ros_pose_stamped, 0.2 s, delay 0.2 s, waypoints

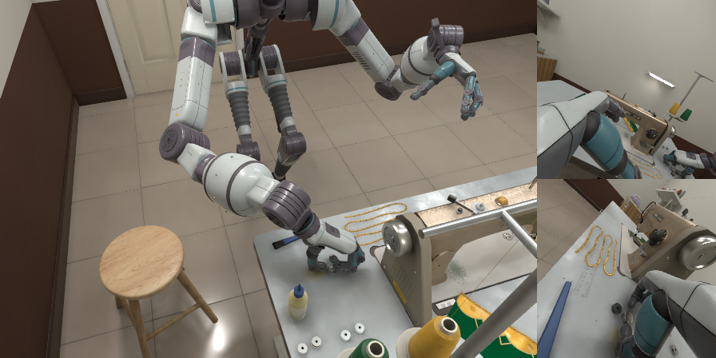R 945 -79 1, 23 -3 -97, 33 94 5, 21, tips 24 30 133, 25 87 135, 9 54 93. L 675 320 245, 45 -76 -46, -89 -44 -15, 119, tips 21 13 152, 30 -130 154, 6 -130 154. Camera 1367 -374 847, -66 20 -72, 29 96 0
right_pose: {position: {x: 0.9454, y: -0.0788, z: 0.0010}, orientation: {x: 0.171, y: 0.978, z: 0.005, w: 0.116}}
right_gripper: {position: 0.0206}
right_thumb: {thumb_x: 0.0238, thumb_y: 0.0296, thumb_z: 0.1328}
right_index: {index_x: 0.0252, index_y: 0.0868, index_z: 0.1349}
right_middle: {middle_x: 0.0085, middle_y: 0.0542, middle_z: 0.0925}
left_pose: {position: {x: 0.6749, y: 0.3198, z: 0.2447}, orientation: {x: 0.703, y: -0.485, z: 0.473, w: 0.217}}
left_gripper: {position: 0.1190}
left_thumb: {thumb_x: 0.0213, thumb_y: 0.0135, thumb_z: 0.1519}
left_index: {index_x: 0.0299, index_y: -0.1295, index_z: 0.1536}
left_middle: {middle_x: 0.0058, middle_y: -0.1301, middle_z: 0.1545}

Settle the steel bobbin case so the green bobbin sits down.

right_pose: {position: {x: 0.9455, y: -0.0789, z: 0.0009}, orientation: {x: 0.175, y: 0.978, z: 0.005, w: 0.114}}
right_gripper: {position: 0.0116}
right_thumb: {thumb_x: 0.0238, thumb_y: 0.0345, thumb_z: 0.1328}
right_index: {index_x: 0.0256, index_y: 0.0781, index_z: 0.1350}
right_middle: {middle_x: 0.0085, middle_y: 0.0542, middle_z: 0.0927}
left_pose: {position: {x: 0.6749, y: 0.3196, z: 0.2446}, orientation: {x: 0.703, y: -0.485, z: 0.473, w: 0.217}}
